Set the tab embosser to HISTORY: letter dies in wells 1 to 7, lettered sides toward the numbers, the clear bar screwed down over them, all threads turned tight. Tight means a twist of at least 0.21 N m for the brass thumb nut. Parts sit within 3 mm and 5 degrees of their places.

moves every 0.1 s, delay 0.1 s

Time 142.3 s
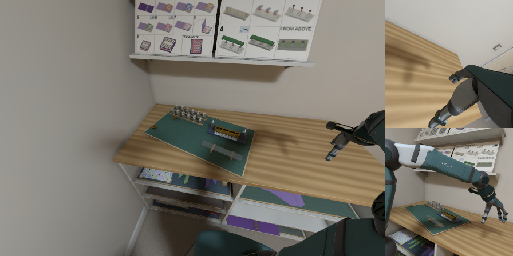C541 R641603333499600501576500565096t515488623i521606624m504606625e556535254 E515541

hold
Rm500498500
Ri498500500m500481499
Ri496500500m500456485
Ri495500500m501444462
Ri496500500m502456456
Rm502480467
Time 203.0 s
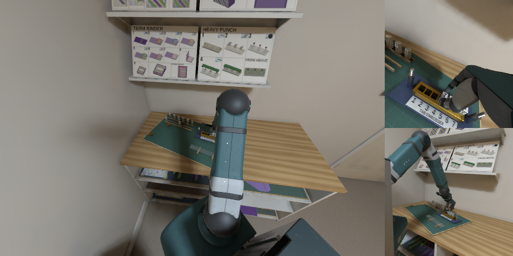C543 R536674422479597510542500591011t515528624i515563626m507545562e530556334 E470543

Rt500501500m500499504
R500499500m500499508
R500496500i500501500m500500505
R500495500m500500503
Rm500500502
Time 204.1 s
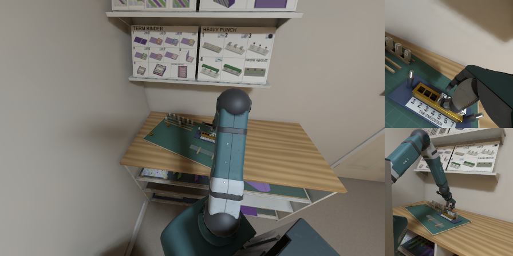C543 R536671422479597510542500591012t515527624i515566625m506543572e530554333 E470543

R485472509502500502500m500500502
R473477515503500504500
R462486521504500506500
R456494524504500507500
R454498525504500508500
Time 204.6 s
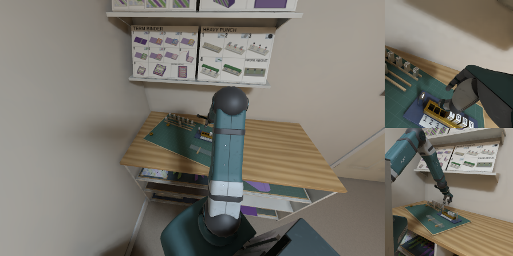C543 R523661429473595515543498590015t515526624i515568625m506543574e525551329 E470544

R454500525505500508500
R453500525505500508500
R453500525504500508500
R453501525504501509500
R455502524504501509500
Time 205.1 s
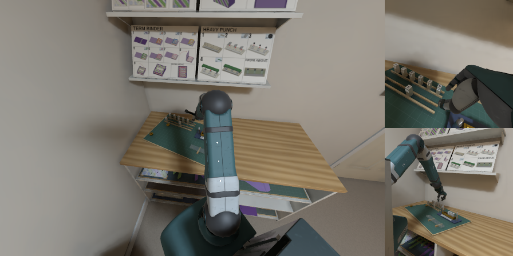C543 R499660443460589521543498590015t515526624i515568625m506543574e517558337 E470543

R457504523503501509500
R462508520503501508500
R469512517503501506500
R477516513502500505500
R484520508501500503500
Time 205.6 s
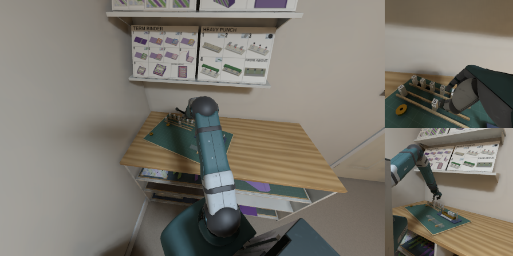C543 R479664454449582526545499590015t515526624i515568625m506543574e509567344 E470543

R491520504501500502500
R496516502
R499510500
hold
hold
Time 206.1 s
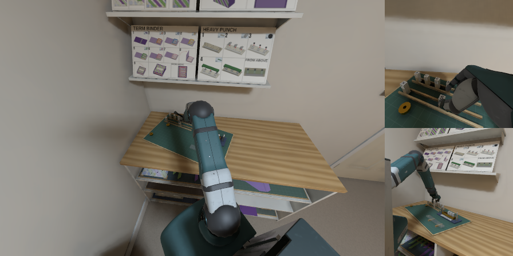C543 R475672455447580527545500589015t515526624i515568625m506543574e507575349 E470543

hold
R499507501500500501500
R497513502t500504500i500496500
R496514503500500501500
R496510502i500496500
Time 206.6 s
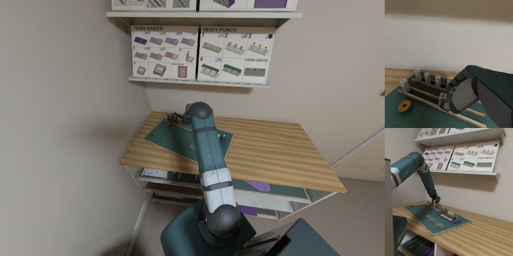C543 R474676456446580527545500589013t516527624i515566625m506543574e506577350 E470544

R498506501t500504500i500496500
Ri500496500
Rt499503500i500496500
Rt499503500i500495500
Rt500501500i499500500
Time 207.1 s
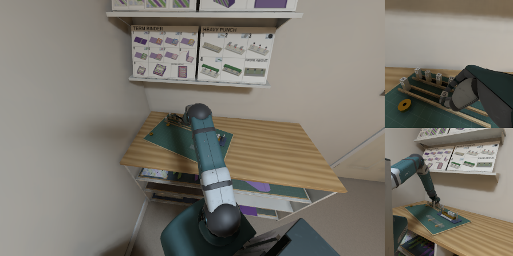C543 R474678456446579527545500589006t515532624i516561625m506543574e506579351 E470543

Rt501503499i501497499m500500499
Rt501507498i501493497m500500497
Rt501509497i502490496
R500498499i501491497m500500497
R501491499t501510497m500500497
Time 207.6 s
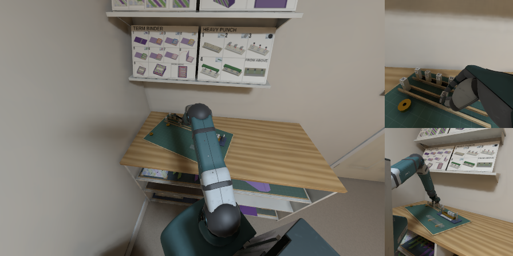C543 R474678456446579527545500589004t515533624i516559625m506544572e506579351 E470543

R504484496m500500497
R511485486500501500500t501509498m500500497
R519489476500502500500m500500497
R524495469500503500500
R525499467500503500500m500500497
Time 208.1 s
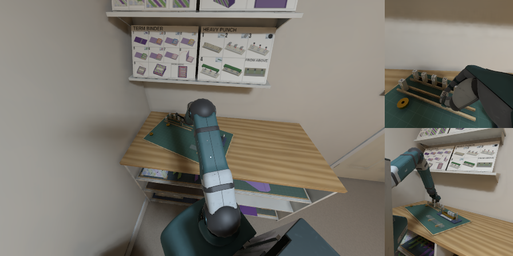C543 R480672449446579529547500588004t516533624i516560625m506544568e508571347 E470543

R522502470500503500500
R519504475499503500500m500500497
R513508482499502500500
R509511489
R505511495500501500500m500501498
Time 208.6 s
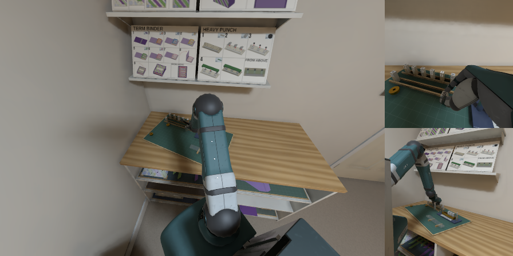C543 R489674436448579531551500586004t516533624i516560625m506544564e512564342 E470543

R502510497
R500507499
R500504500499499499500
R499501501498497496500
R499499501497494493500
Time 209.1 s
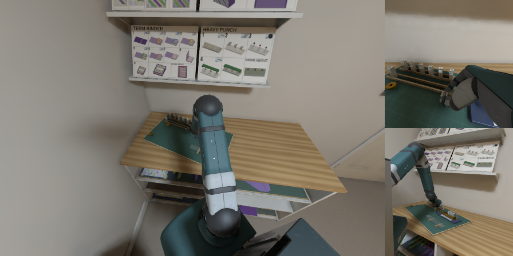C543 R490678435449581529550500587004t516533624i516560625m506545562e512565343 E470543

R499498501496493491500
R499499502495493491500
R499499501496492491500
R499499501497492491500
R499500501497492492500
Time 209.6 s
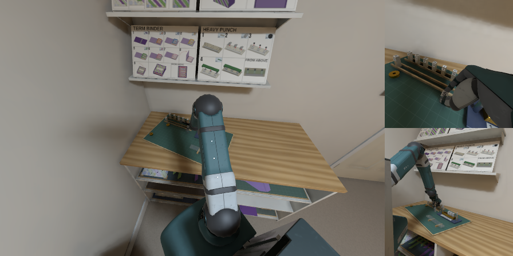C543 R490678435458589518538499592004t516533624i516560625m506545562e512565343 E470543

R499500501496492492500
R499500501497491492500
R499500501498491492500
R499500501498490492500
R499500501498490492500
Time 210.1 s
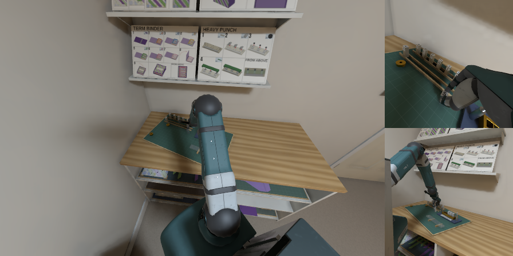C543 R490677436470595508523500597004t516533624i516560625m506545562e512565343 E470543

R498501501499490492500
R498501500499491492500
R499500500499491493500
R499501501499491493500
R499501501500494495500
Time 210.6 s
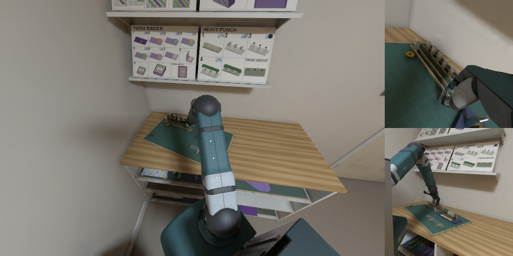C543 R490678436484599501504500600004t516533624i516560625m506545562e511566343 E470543

hold
R500500500500500500500
hold
R500500500
R502501500
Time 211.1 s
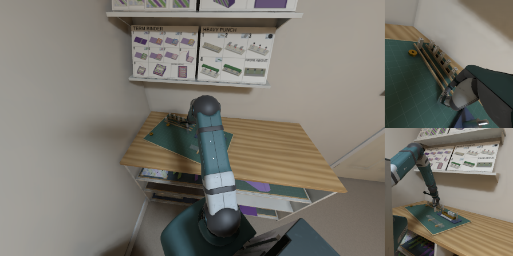C543 R490678436486599501502500600003t516534624i516559625m506545562e511566343 E470543

R504501500
R505502500500501500500
R505502500
hold
hold
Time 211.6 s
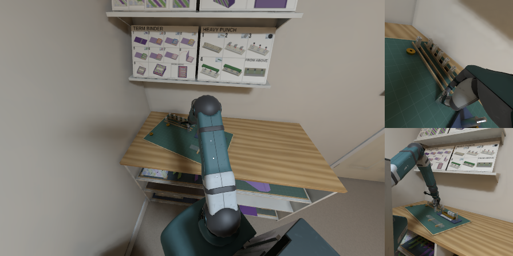C543 R492678436486599501503500600002t516534624i516559625m506545562e511566344 E470543

hold
R501489500t500508497i501492498
R502476499
R504464498500501500500
R509458497500502501500
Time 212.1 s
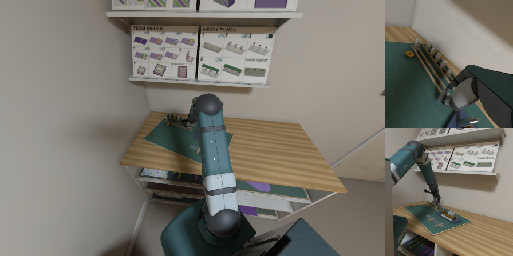C543 R492672436486599501504500600002t515535623i516559625m506545562e512563341 E470543

R519456494500505501500
R530459490500507502500
R540470487500510502500
R548483485500512503500
R552497484500513503500
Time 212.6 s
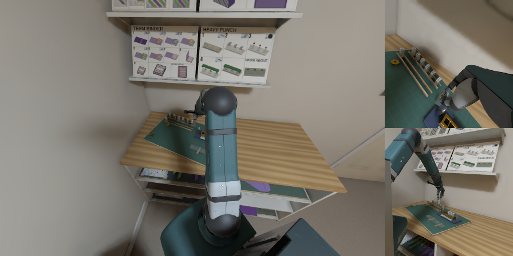C543 R506653431483598504516499599004t515534624i516560625m506545562e518551330 E470544

R553506484500513502500
R546516486501512502500
R538525488501510502500
R525529492500506501500
R515528496500503500500
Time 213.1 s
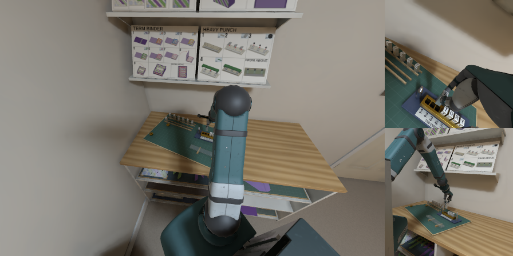C543 R529660424480598509537499593004t515534624i516560625m506545562e526549326 E470543

R507522498
R503515499
R501508500
hold
hold
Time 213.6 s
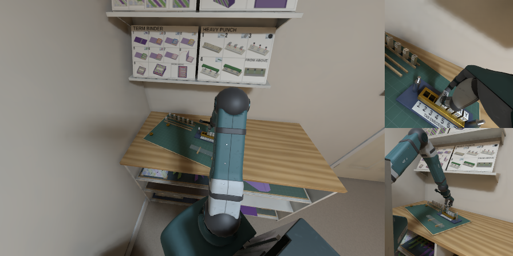C543 R531668423480598509538499593004t515534624i516560625m506545562e528553331 E470543

hold
R501501501501502501500
R502504502501503502500
R501506501
R500506500
R499508500
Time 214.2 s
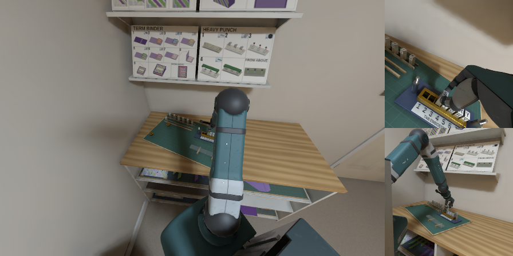C543 R531670424478597511540499591004t515534624i516560625m506545562e528554332 E470543

R499510500501500500500
R500511500i502490497
R500510499
hold
R500502500
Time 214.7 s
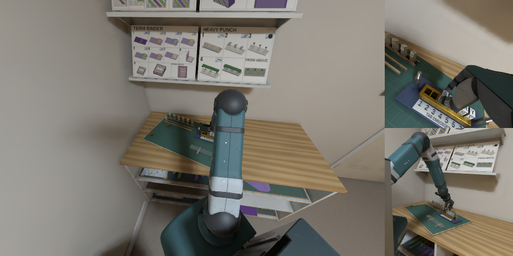C543 R531675424478597511540498591004t516533624i516559625m506545562e528556335 E470543

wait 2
Rt501507498i501492497
Rt500502499i500497499
Rt500499500i500501500
Rt500497500i500503500
Rt500497500i500504500
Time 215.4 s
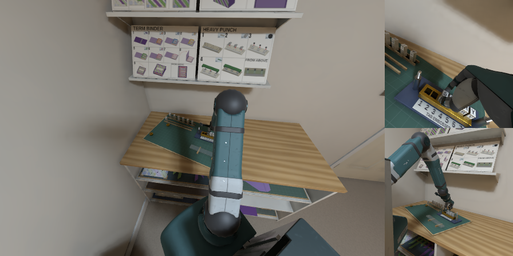C543 R531675424478597511540498591006t516532624i516560625m506545562e528557335 E470543

hold
Rt500499500i500503500m500500501
Rm500499505
Ri499501500m500499504
R500498500t500499501m500499505
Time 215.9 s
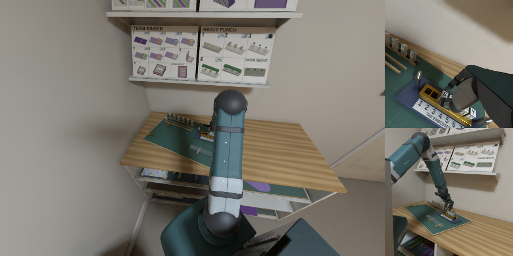C543 R531675424478597511540498591010t516529624i516565625m506544566e528557335 E470543

R500496500
R500496500m500498505
hold
Rm500499504
hold
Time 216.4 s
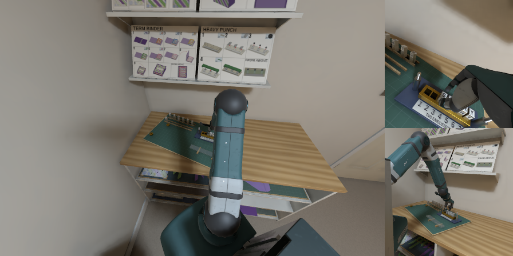C543 R531674424478597511540498591010t515528625i515565625m507542571e528556335 E470543

R500498500t500498500i500502500
R500490500m500501501
R499481501i500502500m500501501
R492475507501500502500
R484474516502500503500m500501501
R475481526502500504500
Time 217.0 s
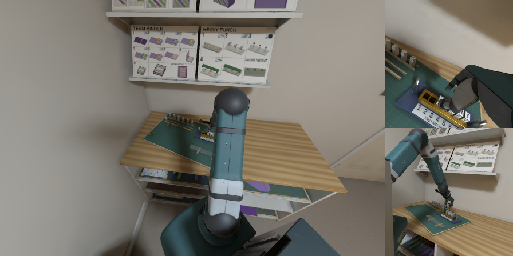C543 R530667425478597512541498591014t515526625i515567625m507543573e527553331 E470543

R468490534502500506500
R465497537503501507500
R464499537503501507500
R464500536503501507500
R464501536503501507500
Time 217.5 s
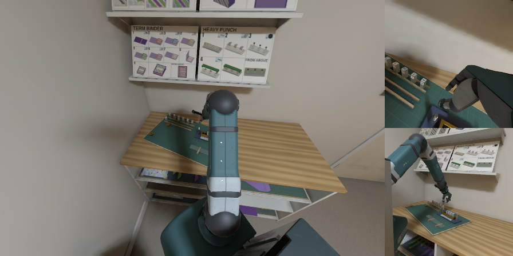C543 R514662442469594516542498591014t515526625i515568625m507543574e522558337 E470543

R466502534503501507500
R469504532503502506500
R474508526503501505500
R479513521502501504500
R486517515502501503500
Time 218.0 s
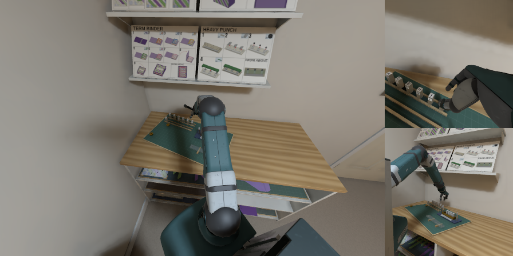C543 R496664460459589521544500590014t515526625i515568625m507543574e515573349 E470543

R491519510501501502500
R495517505
R498513501
hold
R500502500
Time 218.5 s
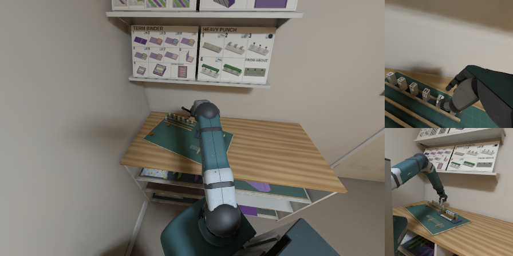C543 R492672464457587522545500590014t515526625i515568625m507543574e513579352 E470543

R500500500
hold
R500501500
R498506501501501501500
R496512502501501502500t500506500i500495500
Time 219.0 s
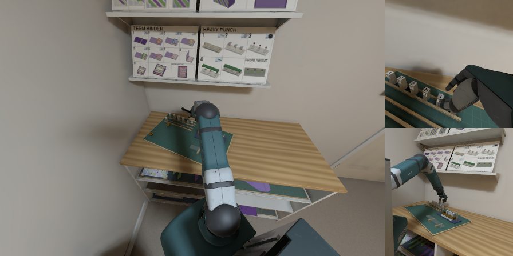C543 R492673464456587522545500589014t515526625i515568625m507543574e513579352 E470543

R495514502501501502500
R496511501t500506500i500495500
R498505500t500505500i501494500
R500502500t500505500i501494500
Rt500503500i500498500
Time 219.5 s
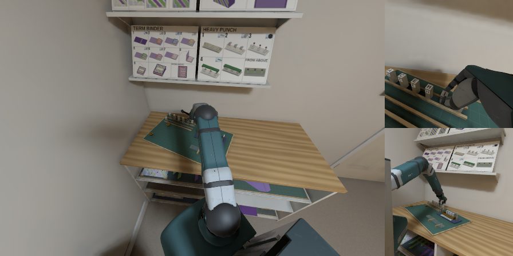C543 R490677465455586524546500589005t515533625i516562626m507543574e512583354 E470543

Rt500504498i500496498
Rt500508497i501492497m500500497
Rt501510496i502489496
Rm500500497
Rt501510497m500500497
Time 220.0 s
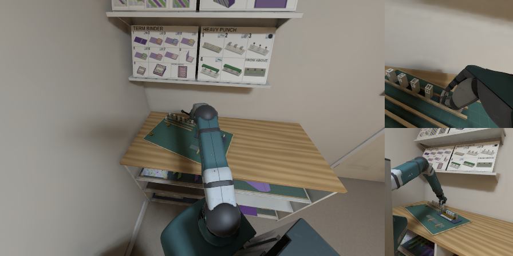C543 R490678465455586524546500589003t515534624i516560625m507544571e512583354 E470543

R500498500m500500497
R500488500m500500497
R502477499
R509466494500501500500m500500497
R517463488500503500500
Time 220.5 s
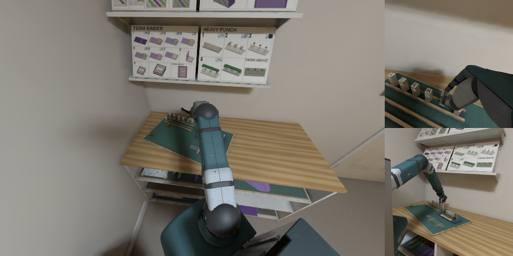C543 R491671464455586524546500589003t515534624i516560625m507544568e513580353 E470543

R529472479500504500500
R538487472500506500500m500500497
R538507473500506500500
R530523478499505500500
R519531487m500501499
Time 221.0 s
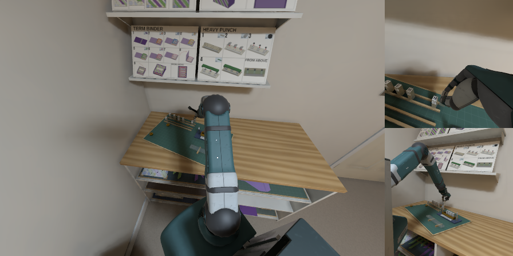C543 R507665453457586528554499584003t515534624i516560625m507544564e519566344 E470544

R510530494
R505524497500501500500
R502516499
R500509500
R500504501500499499500
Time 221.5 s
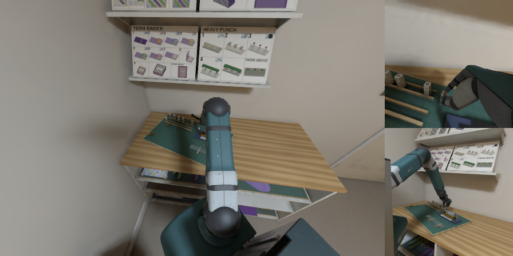C543 R511677450457586529556500583003t515534624i516560625m507545563e521571348 E470544

R500501500498497496500
R499500500497494494500
R499499501496492492500
R499499502495492492500
R499500502496492492500
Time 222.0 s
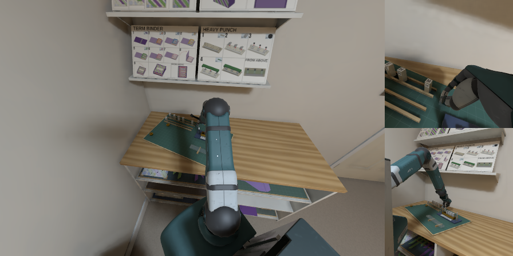C543 R511677450463591521547499588003t515534624i516560625m507545563e521571348 E470544

R499500501497491492500
R499500500497491492500
R499500501496491493500
R499500501497491493500
R499500501498491493500
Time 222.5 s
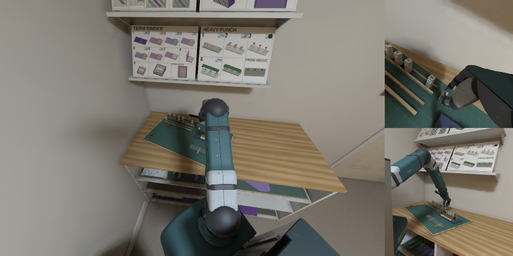C543 R511677450474596509533500594003t516534624i516560625m507545563e520572349 E470544

R499500501498491493500
R499501501498491493500
R499501500498494495500
hold
R500500500500500500500
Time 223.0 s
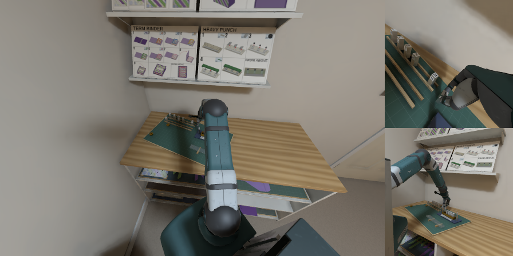C543 R511678450483599503519500598003t516534624i516560625m507545563e520573349 E470543

hold
R500499500
R500491500
R501481498
R506474492500502501500t502510497
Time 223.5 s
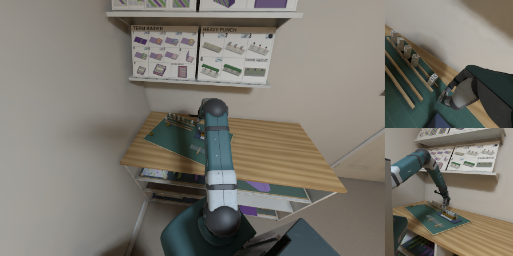C543 R511675450483598504520500598003t516534624i516560625m507545563e520572349 E470543

R511473484500504502500
R517481473500506503500
R522491463500509504500
R523498460500509504500
R522500464500509504500
